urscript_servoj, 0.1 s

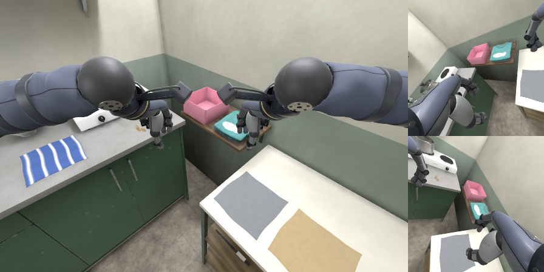R joints 108 44 -88 123 71 -83 78, 489 -108 422, 3 5 -100, 100 7 4, 46, tips 14 16 124, 24 77 125, 7 78 125, -10 40 66, -21 39 60. L joints 99 43 -78 123 68 -89 76, 491 104 422, 3 -6 -100, -100 7 -4, 47, tips 15 -16 125, 24 -78 125, 7 -78 126, -10 -40 66, -21 -39 60. Torso joints 800. Base. Head 0 40. Camera 136 0 721, 77 0 -64, 0 -100 0
servoj([1.8863, 0.7672, -1.5350, 2.1504, 1.2471, -1.4561, 1.3607]) # right
rq_move(132) # right
set_thumb([0.014, 0.016, 0.124]) # right
set_index([0.024, 0.077, 0.125]) # right
set_middle([0.007, 0.078, 0.125]) # right
set_ring([-0.010, 0.040, 0.066]) # right
set_little([-0.021, 0.039, 0.060]) # right
servoj([1.7307, 0.7452, -1.3600, 2.1420, 1.1914, -1.5615, 1.3212]) # left
rq_move(130) # left
set_thumb([0.015, -0.016, 0.125]) # left
set_index([0.024, -0.078, 0.125]) # left
set_middle([0.007, -0.078, 0.126]) # left
set_ring([-0.010, -0.040, 0.066]) # left
set_little([-0.021, -0.039, 0.060]) # left
set_torso([0.800])
set_base([0.000, 0.000, 0.0000])
set_head([-0.0006, 0.6968])

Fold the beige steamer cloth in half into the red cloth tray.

servoj([1.8869, 0.7666, -1.5348, 2.1518, 1.2468, -1.4574, 1.3622]) # right
rq_move(133) # right
set_thumb([0.015, 0.017, 0.124]) # right
set_middle([0.006, 0.077, 0.125]) # right
set_ring([-0.010, 0.041, 0.066]) # right
set_little([-0.021, 0.040, 0.059]) # right
servoj([1.7318, 0.7438, -1.3591, 2.1429, 1.1917, -1.5629, 1.3233]) # left
set_little([-0.021, -0.039, 0.059]) # left
set_base([0.000, 0.000, -0.1295])
set_head([0.0013, 0.6969])
